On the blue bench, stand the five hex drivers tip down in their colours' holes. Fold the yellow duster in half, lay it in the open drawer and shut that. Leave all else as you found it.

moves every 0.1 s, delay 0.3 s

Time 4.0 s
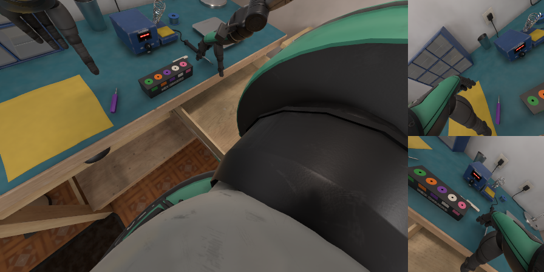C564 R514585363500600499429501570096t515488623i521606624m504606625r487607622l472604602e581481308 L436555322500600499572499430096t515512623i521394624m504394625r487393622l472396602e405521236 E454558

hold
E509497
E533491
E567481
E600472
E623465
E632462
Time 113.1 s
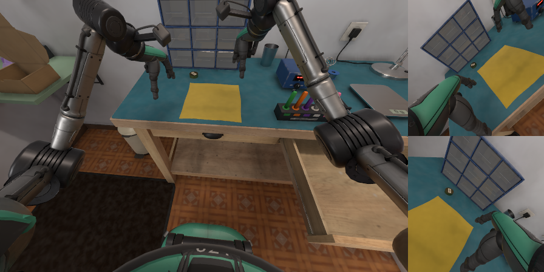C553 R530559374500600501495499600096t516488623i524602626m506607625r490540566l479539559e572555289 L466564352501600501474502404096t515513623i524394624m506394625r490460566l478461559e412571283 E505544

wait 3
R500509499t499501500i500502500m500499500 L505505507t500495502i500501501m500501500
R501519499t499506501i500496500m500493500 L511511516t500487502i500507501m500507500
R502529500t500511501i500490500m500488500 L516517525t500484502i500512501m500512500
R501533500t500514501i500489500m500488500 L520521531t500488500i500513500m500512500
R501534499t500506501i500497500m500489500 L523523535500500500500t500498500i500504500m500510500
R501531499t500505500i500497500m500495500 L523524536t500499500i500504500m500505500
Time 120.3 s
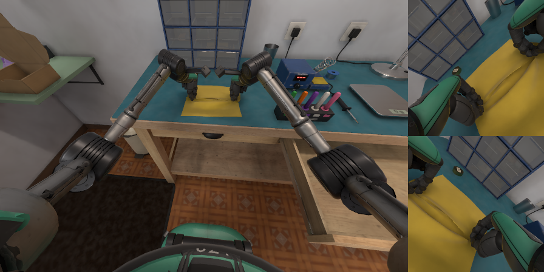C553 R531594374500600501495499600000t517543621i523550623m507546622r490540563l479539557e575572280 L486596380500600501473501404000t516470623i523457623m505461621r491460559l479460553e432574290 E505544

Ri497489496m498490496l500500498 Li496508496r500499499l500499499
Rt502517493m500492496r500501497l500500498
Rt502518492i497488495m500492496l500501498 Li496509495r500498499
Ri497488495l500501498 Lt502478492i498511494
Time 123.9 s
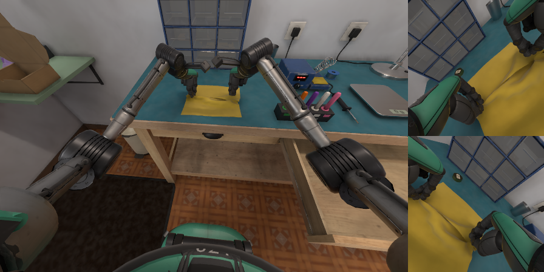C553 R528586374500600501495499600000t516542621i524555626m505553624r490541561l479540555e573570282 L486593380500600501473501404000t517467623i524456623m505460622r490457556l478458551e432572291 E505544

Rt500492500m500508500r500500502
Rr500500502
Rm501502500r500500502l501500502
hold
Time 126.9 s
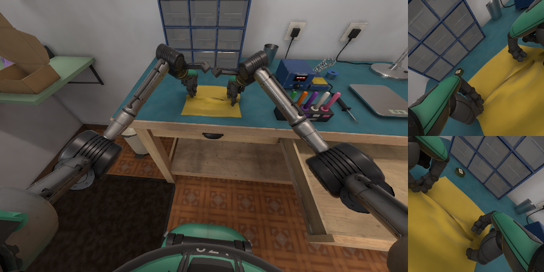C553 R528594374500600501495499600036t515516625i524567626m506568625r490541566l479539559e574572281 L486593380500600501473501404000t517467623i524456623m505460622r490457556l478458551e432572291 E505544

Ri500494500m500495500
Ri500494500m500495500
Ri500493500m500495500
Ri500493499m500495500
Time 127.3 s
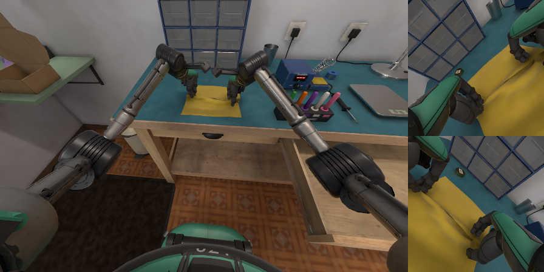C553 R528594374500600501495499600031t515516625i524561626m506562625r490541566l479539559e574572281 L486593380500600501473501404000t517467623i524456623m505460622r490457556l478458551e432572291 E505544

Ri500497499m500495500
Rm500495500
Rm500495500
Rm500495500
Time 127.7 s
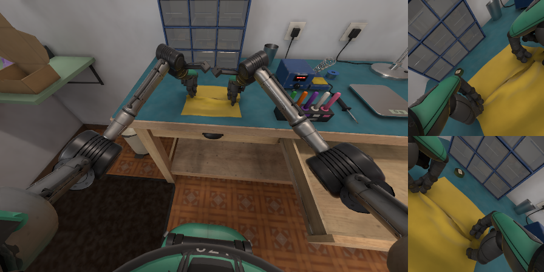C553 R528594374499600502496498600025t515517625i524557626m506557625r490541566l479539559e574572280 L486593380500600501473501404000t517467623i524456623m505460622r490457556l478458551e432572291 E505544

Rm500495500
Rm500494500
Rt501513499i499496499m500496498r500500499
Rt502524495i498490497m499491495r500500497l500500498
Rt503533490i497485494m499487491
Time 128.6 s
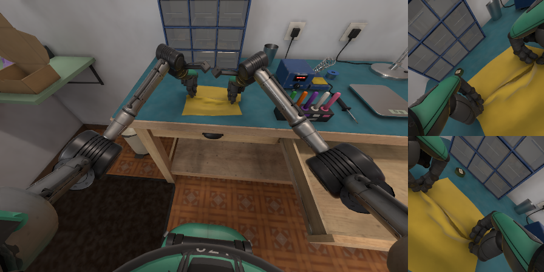C553 R528594374500600501495499600000t516534622i522547623m505546623r490540563l479539557e574572280 L486593380500600501473501404000t517467623i524456623m505460622r490457556l478458551e432572291 E505544

Rt502523491i498490496m499488494l500500498
Rt502524491i498489496r499500497l500500498
Rt502525490l500501498
Rt502526490r500501498l500501498
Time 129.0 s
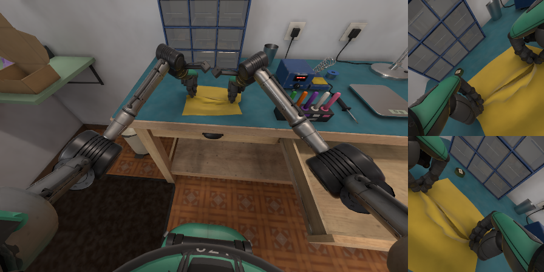C553 R528594374500600501495499600000t516534623i522546623m506545624r491540560l479540554e574572280 L486593380500600501473501404000t517467623i524456623m505460622r490457556l478458551e432572291 E505544

Rt502527490r500501498
Ri495491496l500501499
Rr500501499l500501499
R499502500t502527489i495490495
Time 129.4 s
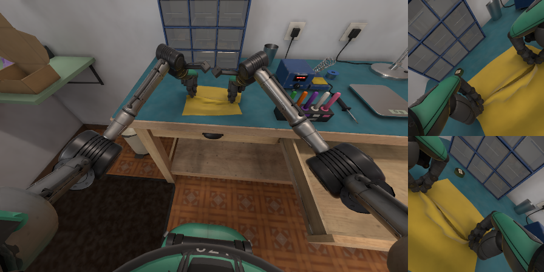C553 R528594374500600501495499600000t516534623i524544623m506544624r490541557l479541552e574572280 L486593380500600501473501404000t517467623i524456623m505460622r490457556l478458551e432572291 E505544

R499499500i497489495r500502499
R500496500
R500492500
R500487500m498490493
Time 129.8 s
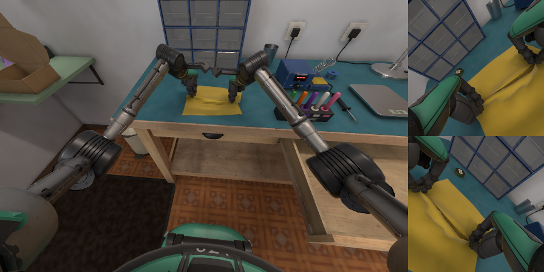C553 R528593374500600501495499600000t516534624i523544623m506544624r490543556l478542551e574572280 L486593380500600501473501404000t517467623i524456623m505460622r490457556l478458551e432572291 E505544

R500484500
R500488500
hold
hold
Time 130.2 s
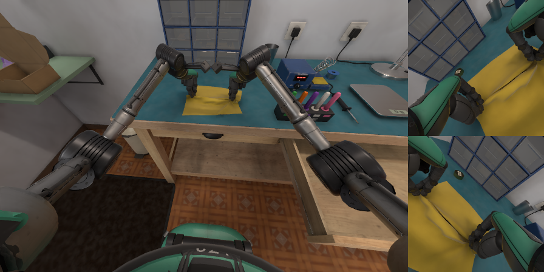C553 R528588374500600501495499600000t516534624i523544623m506543624r490543556l478542551e574570281 L486593380500600501473501404000t517467623i524456623m505460622r490457556l478458551e432572291 E505544

hold
R500483502 L500485502
R501467505 L500469504
R501459507 L500461505
R502461506 L500463505
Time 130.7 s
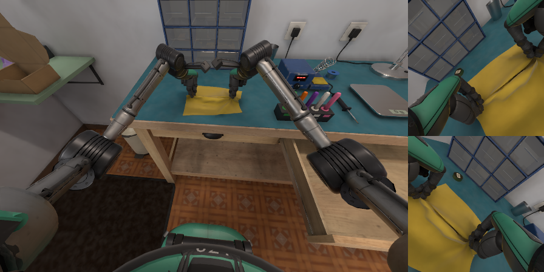C553 R528586374500600501495499600000t516534624i523544623m506543624r490543556l478542551e573569282 L486591380500600501473501404000t517467623i524456623m505460622r490457556l478458551e433571291 E505544

R501464504 L500463505
R501469502 L500465504
R500482497 L500471501
R499495490 L500481497
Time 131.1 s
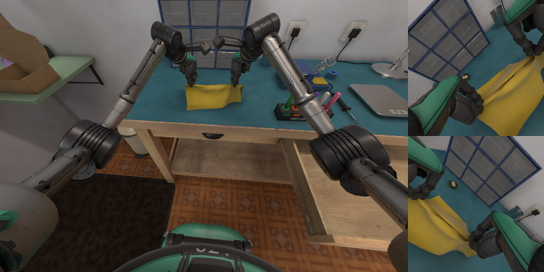C553 R529571376500600501495499600000t516534624i523544623m506543624r490543556l478542551e571560287 L486577382500600501473501404000t517467623i524456623m505460622r490457556l478458551e435564296 E505544

R499510483 L499495490
R499518481 L498508485
R498514487 L497518481
R499507493 L496521479e484519488
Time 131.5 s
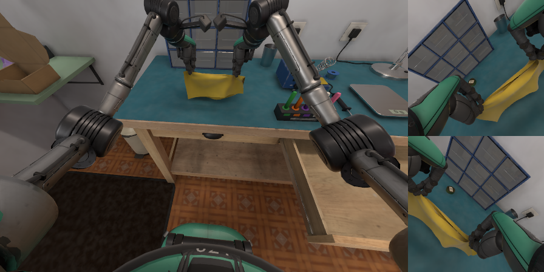C553 R528566373500600501495499600000t516534624i523544623m506543624r490543556l478542551e572561287 L486567381500600501473501404000t517467623i524456623m505460622r490457556l478458551e436560298 E505544

R498510490 L497523479
R498519482e511515489 L497523479
R498523478e512517485 L498523479
R498524477 L498521479
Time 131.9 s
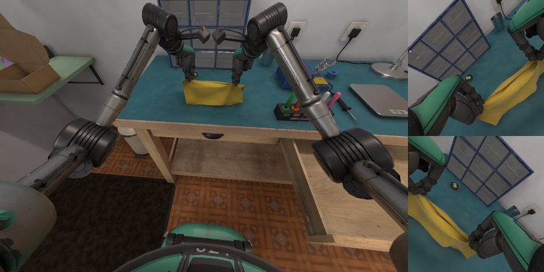C553 R528570369500600502495498600000t516534624i523544623m506543624r490543556l478542551e574566284 L485574374500600501473501404000t517467623i524456623m505460622r490457556l478458551e430568293 E505544

R497522479 L498519481
R497521481 L497519482
R498519483 L498518484
R498518483 L498517485
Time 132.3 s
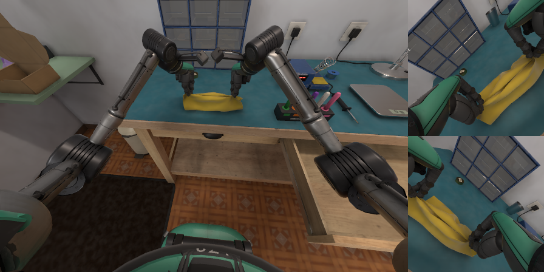C553 R527582359500600502495498600000t516534624i523544623m506543624r490543556l478542551e579574277 L484584364500600501473501404000t517467623i524456623m505460622r490457556l478458551e425576286 E505544

R498517484 L498516486
R499515485 L498514487
R499509491 L499509491
R500503497
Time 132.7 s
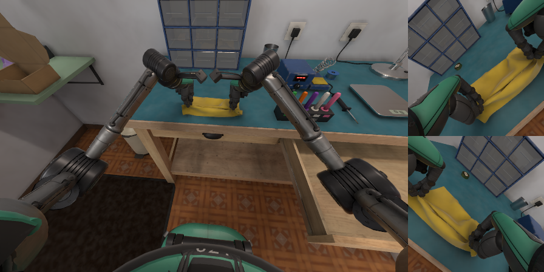C553 R526589352500600501495499600000t516534624i523544623m506543624r490543556l478542551e582579271 L483591358500600501473501404000t517467623i524456623m505460622r490457556l478458551e421581280 E505544

hold
hold
hold
hold
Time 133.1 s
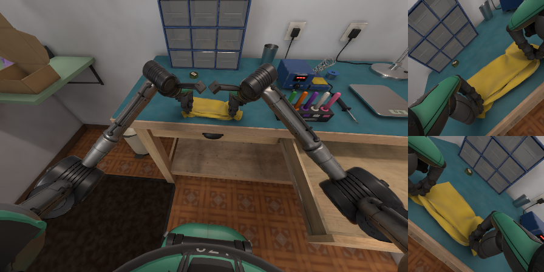C553 R526592349500600501495499600000t516534624i523544623m506543624r490543556l478542551e582580270 L483594355500600501473501404000t517467623i524456623m505460622r490457556l478458551e420582278 E505544

R500491499 L500491500
R500482499 L500482500
R500476499 L500476498
R500475498 L501473497
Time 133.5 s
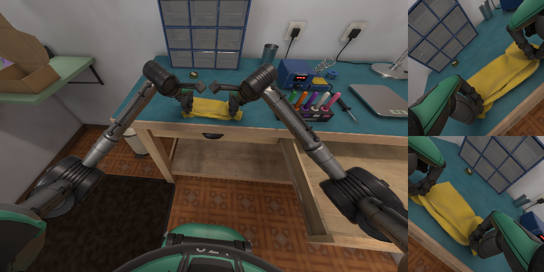C553 R526591349500600501496499600000t516534624i523544623m506543624r490543556l478542551e582580270 L483593355500600501473501404000t517467623i524456623m505460622r490457556l478458551e420581279 E505544

R501471497 L502468495
R502469495 L502465493
R504470492500499500500 L503466490500499500500
R505472489 L504469487
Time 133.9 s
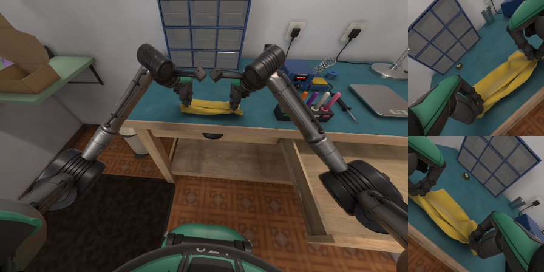C553 R526578348500600501495499600000t516534624i523544623m506543624r490543556l478542551e581576274 L483580354501600501473501404000t517467623i524456623m505460622r490457556l478458551e422578283 E505544

R507476485500498500500 L506474482500498501500
R507480482500497500500 L508479479500497500500
R508483481499496500500e511494499 L509483476499497500500e503493507
R508485481499497499500e515491499 L508485477499497500500e496487508
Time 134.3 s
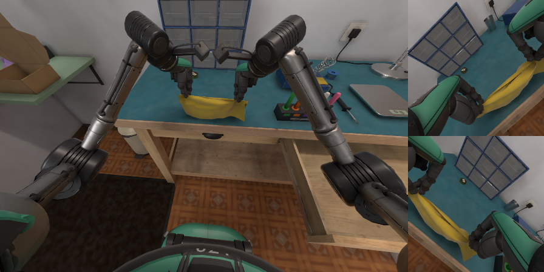C553 R528568344500600502494498600000t516534624i523544623m506543624r490543556l478542551e582573276 L485569349500600501475501403000t517467623i524456623m505460622r490457556l478458551e424574287 E505544

R506490488e511493499 L504491486e495489506
R502496495500499500500 L501497495
R500499500
L500500500
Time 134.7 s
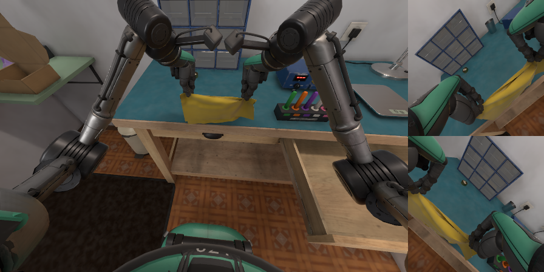C553 R531562337501600501490499599000t516534624i523544623m506543624r490543556l478542551e587570276 L488562341500600501479501402000t517467623i524456623m505460622r490457556l478458551e424570290 E505544

hold
hold
L500499500
L500499500
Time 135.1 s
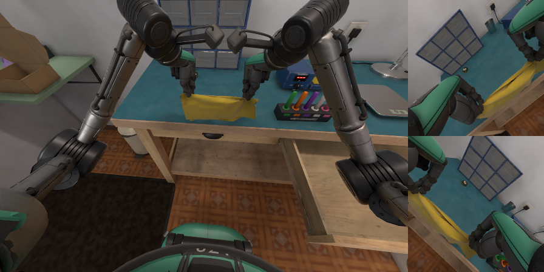C553 R531562337500600501489499599000t516534624i523544623m506543624r490543556l478542551e587570275 L488562340500600501479501402000t517467623i524456623m505460622r490457556l478458551e424570290 E505544

hold
hold
hold
hold
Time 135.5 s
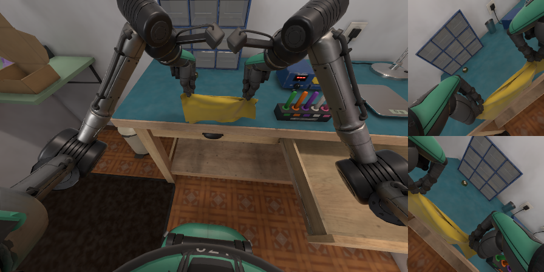C553 R531562337500600501489499599000t516534624i523544623m506543624r490543556l478542551e587570275 L488562340500600501479501402000t517467623i524456623m505460622r490457556l478458551e424570290 E505544

hold
hold
hold
hold
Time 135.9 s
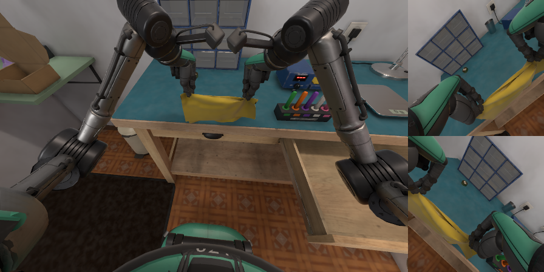C553 R531562337500600501489499599000t516534624i523544623m506543624r490543556l478542551e587570275 L488562340500600501479501402000t517467623i524456623m505460622r490457556l478458551e424570290 E505544

hold
hold
B499499500
B494494500
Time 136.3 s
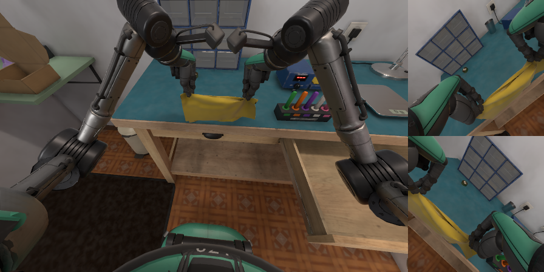C553 R531562337500600501489499599000t516534624i523544623m506543624r490543556l478542551e587570275 L488562340500600501479501402000t517467623i524456623m505460622r490457556l478458551e424570290 E505544

B485485500
B477477500
L504497494501500501500 B471471500
B468467501
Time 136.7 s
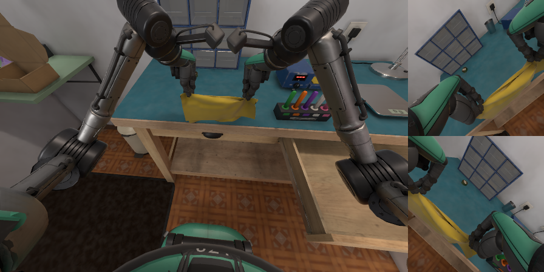C553 R532563336501600501489499599000t516534624i523544623m506543624r490543556l478542551e587570275 L488563340501600500479500402000t517467623i524456623m505460622r490457556l478458551e424569290 E505544

B467467501
B470470500
B476475500
B483483500
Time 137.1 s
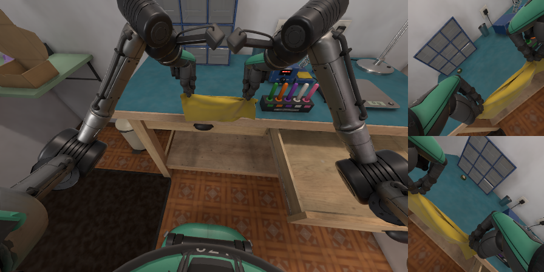C553 R531562337500600502489498599000t516534624i523544623m506543624r490543556l478542551e587570276 L488562340500600501479501402000t517467623i524456623m505460622r490457556l478458551e424570291 E505544

B492492500
L497501503 B498495500
B499491500
B498484500
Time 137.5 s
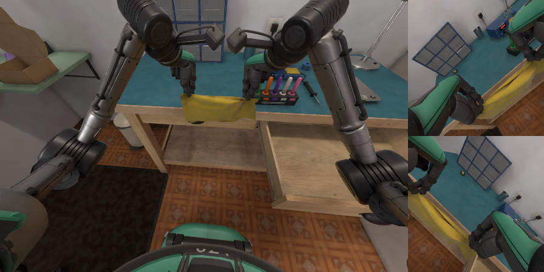C553 R531562337500600502489498599000t516534624i523544623m506543624r490543556l478542551e587570276 L488562340500600501479501402000t517467623i524456623m505460622r490457556l478458551e423570291 E505544

B497477500
B496470500
B495464500
B495459500
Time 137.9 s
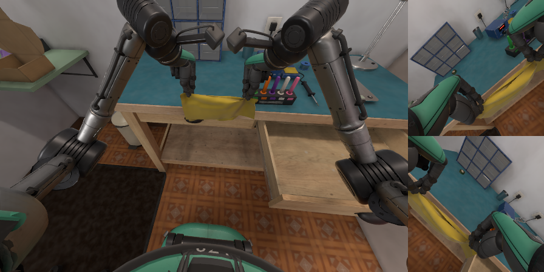C553 R532562337500600501489499599000t516534624i523544623m506543624r490543556l478542551e588570275 L488562340500600501479501402000t517467623i524456623m505460622r490457556l478458551e425570290 E505544

B495454500
B494450500
B493446500
B493442500
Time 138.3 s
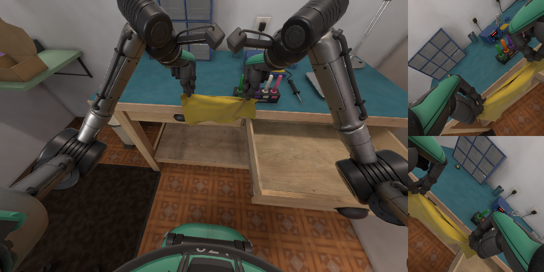C553 R532562337500600501489499599000t516534624i523544623m506543624r490543556l478542551e588570275 L488562340500600501479501402000t517467623i524456623m505460622r490457556l478458551e425570290 E505544

B493440500
B492439500
B492439500
B492439500
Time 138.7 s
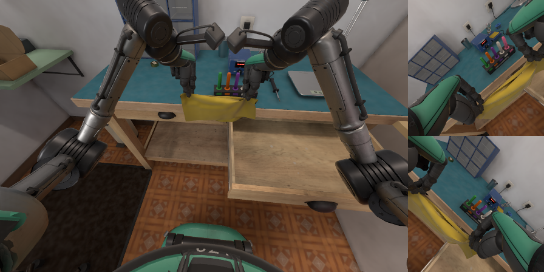C553 R531562337500600501489499599000t516534624i523544623m506543624r490543556l478542551e584570276 L488562340500600501479501402000t517467623i524456623m505460622r490457556l478458551e421570291 E505544

B492440499
B493442500
B493445500
B494449500
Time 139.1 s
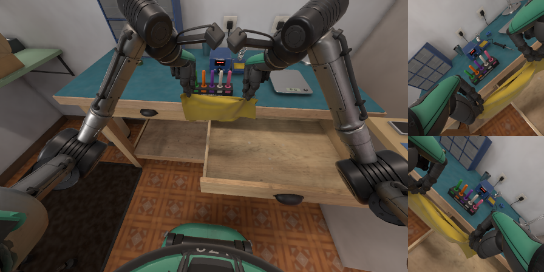C553 R531562337500600501489499599000t516534624i523544623m506543624r490543556l478542551e587570275 L488562340500600501479501402000t517467623i524456623m505460622r490457556l478458551e424570290 E505544

B494453500
B495458500
B495464500
B496470500
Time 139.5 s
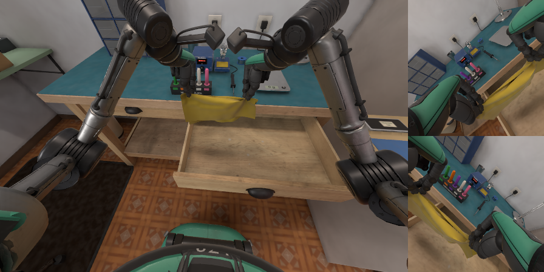C553 R531562337500600501489499599000t516534624i523544623m506543624r490543556l478542551e587570275 L488562340500600501479501402000t517467623i524456623m505460622r490457556l478458551e424570290 E505544

B497476500
B498483500
B499490500
hold
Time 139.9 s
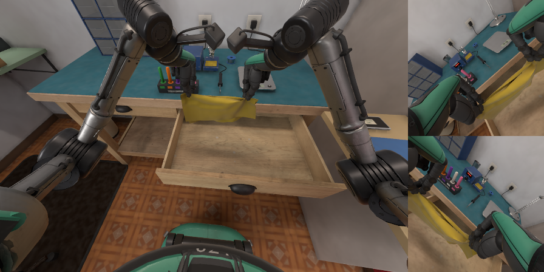C553 R531562337500600501489499599000t516534624i523544623m506543624r490543556l478542551e587570276 L488562340500600501479501402000t517467623i524456623m505460622r490457556l478458551e424570290 E505544

hold
hold
hold
hold
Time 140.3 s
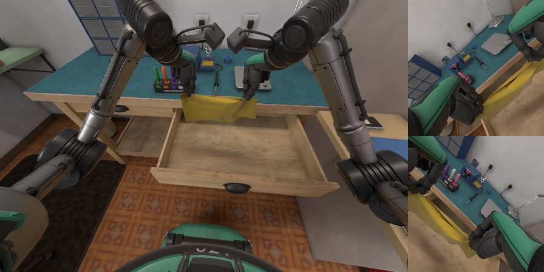C553 R531562337500600501489499599000t516534624i523544623m506543624r490543556l478542551e587570275 L488562340500600501479501402000t517467623i524456623m505460622r490457556l478458551e424570290 E505544

hold
hold
hold
hold
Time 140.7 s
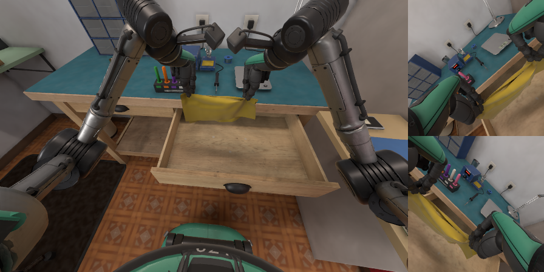C553 R531562337500600501489499599000t516534624i523544623m506543624r490543556l478542551e587570275 L488562340500600501479501402000t517467623i524456623m505460622r490457556l478458551e424570290 E505544

R500496499 L500496499
R500488499e495493498 L500488499e505494497
R500480499501500500500e492485495 L500480499501500500500e509487493
R500475499e492480493 L500475499e509481492
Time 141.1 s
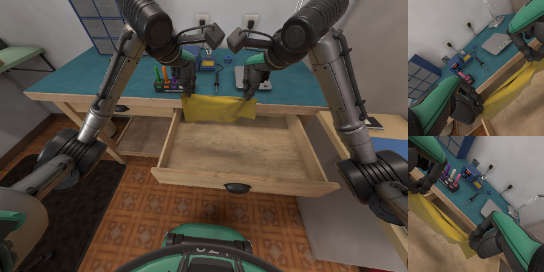C553 R531561337500600501489499599000t516534624i523544623m506543624r490543556l478542551e587570276 L488561340500600501479501402000t517467623i524456623m505460622r490457556l478458551e424570290 E505544

R500479498e493481494 L500478498e508482492
R500485500e494484493 L500484500e507485491
R501494502499500500500e494493495 L500493502499500500500e506494493
Re495500498 L500500502e505500497
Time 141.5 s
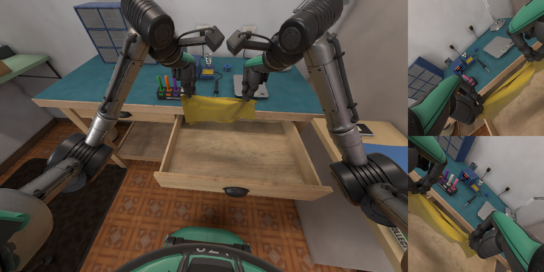C551 R532562340500600502489498599000t516534624i523544623m506543624r490543556l478542551e584572278 L489562344500600502479502402000t517467623i524456623m505460622r490457556l478458551e428572292 E505544

R500502500
hold
hold
hold
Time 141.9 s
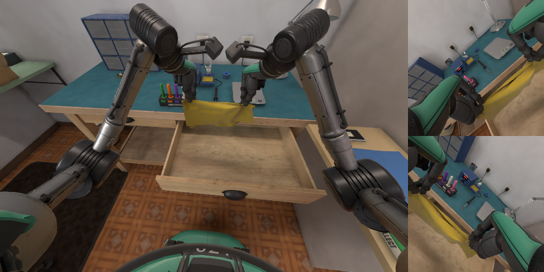C550 R532564342500600501489499599000t516534624i523544623m506543624r490543556l478542551e582575277 L489564345500600501479501402000t517467623i524456623m505460622r490457556l478458551e430575291 E505544

hold
hold
hold
hold
